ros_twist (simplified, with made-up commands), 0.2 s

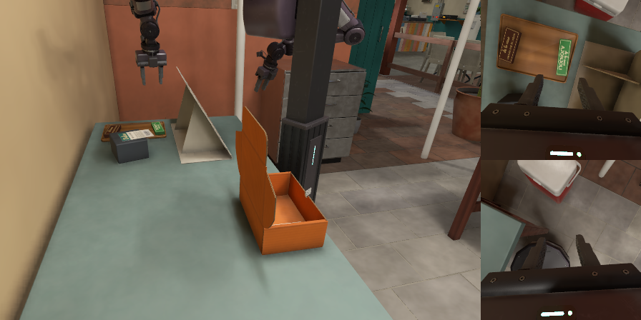R 311 -222 914, 38 0 -92, 0 -100 0, 48. L 415 335 1009, 21 -9 -97, -37 -93 0, 56. Base. Camera -732 1028 1314, 61 -65 -45, -72 -69 4

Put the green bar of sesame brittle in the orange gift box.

right_twist: {linear: {x: 0.000, y: 0.000, z: 0.000}, angular: {x: 0.00, y: 0.00, z: 0.00}}
right_gripper: {position: 0.048}
left_twist: {linear: {x: 0.008, y: -0.041, z: -0.204}, angular: {x: 0.03, y: 0.03, z: -0.02}}
left_gripper: {position: 0.056}
cmd_vel: {linear: {x: 0.000, y: 0.000}, angular: {z: 0.00}}
